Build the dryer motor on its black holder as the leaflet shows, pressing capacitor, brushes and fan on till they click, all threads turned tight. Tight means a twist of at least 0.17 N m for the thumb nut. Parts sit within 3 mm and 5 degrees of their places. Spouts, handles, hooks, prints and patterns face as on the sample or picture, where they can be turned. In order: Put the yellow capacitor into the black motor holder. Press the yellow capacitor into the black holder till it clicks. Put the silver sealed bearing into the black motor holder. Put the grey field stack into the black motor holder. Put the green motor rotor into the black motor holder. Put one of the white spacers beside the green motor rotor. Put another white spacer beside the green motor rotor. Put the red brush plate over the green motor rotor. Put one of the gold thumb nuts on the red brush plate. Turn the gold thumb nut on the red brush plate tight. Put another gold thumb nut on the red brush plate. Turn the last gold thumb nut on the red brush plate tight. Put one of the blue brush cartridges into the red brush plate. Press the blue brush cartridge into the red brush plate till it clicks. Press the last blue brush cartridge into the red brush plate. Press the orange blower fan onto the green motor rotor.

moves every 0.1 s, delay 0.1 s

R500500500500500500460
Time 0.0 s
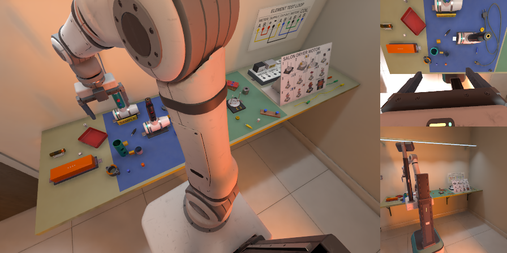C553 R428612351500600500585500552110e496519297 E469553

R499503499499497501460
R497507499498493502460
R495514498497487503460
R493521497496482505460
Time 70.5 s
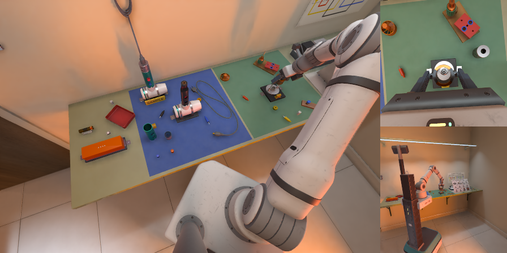C563 R615665405488594532594500535070e587555320 E528563

R500498500
R499499500
R499501500
R500504499
R500505499
R500506500
R500505500
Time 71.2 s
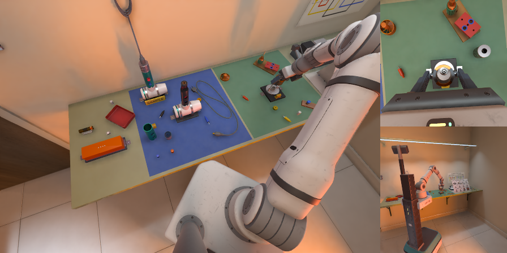C563 R615667405488594532594500535070e587556321 E528563

R500506500
R500505499
R500506499
R500505500
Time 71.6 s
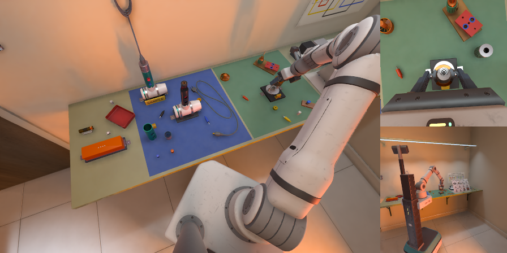C563 R615669405488594532594500535070e588557321 E528563

R500506500
R500505500
R500505499
R500505500
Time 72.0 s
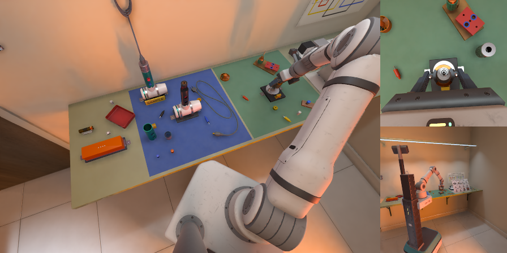C563 R615672405488594532594500535070e588558322 E528563

R500505500
R500506500
R500505499
R500505499
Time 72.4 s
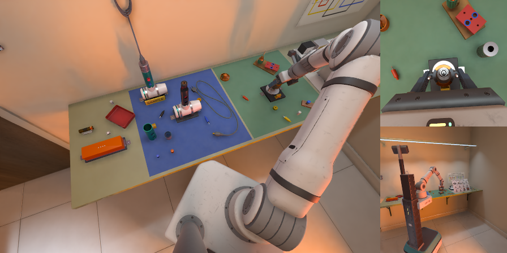C563 R615675405488594532594500535070e589560323 E528563

R500505499
R500506500
R500505500
R500505500
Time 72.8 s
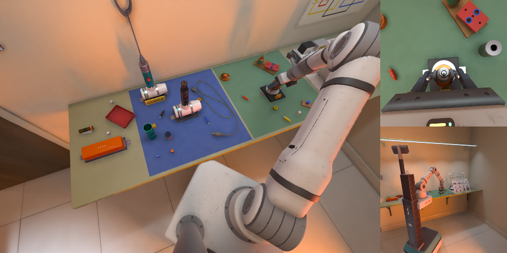C563 R615677405488594532594500535070e589561324 E528563

R500504499
hold
hold
R500503499
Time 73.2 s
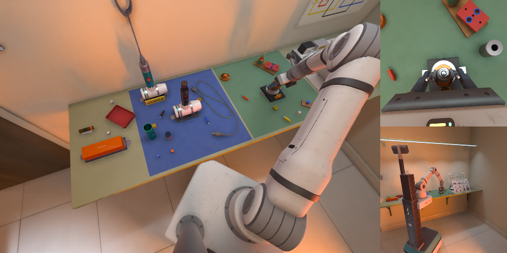C563 R616677405488594533594500535070e590561324 E528563

R500502500500500500510
hold
hold
hold
hold
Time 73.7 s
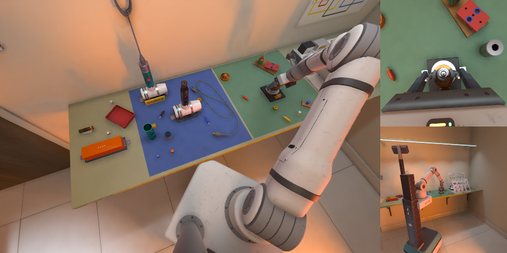C563 R615678405488594533594500535080e590562324 E528563

R499499499
hold
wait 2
R500490500
R500479500
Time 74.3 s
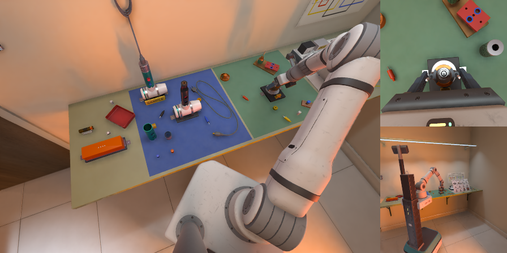C563 R615678405488594533594500535080e589561324 E528563

R500465500
R500458501500501500500
R499455512502506501500
R496459526504511501460
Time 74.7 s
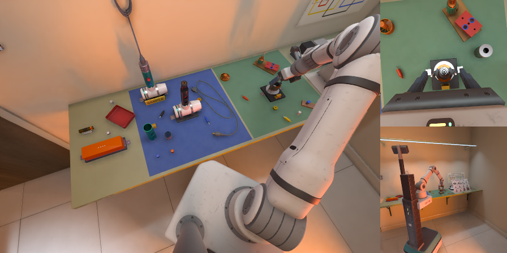C563 R615664405488594533594500534080e586553319 E528563

R493473546506517501460
R491487561507521501460
R491494568508523501460
R491492569509523501463
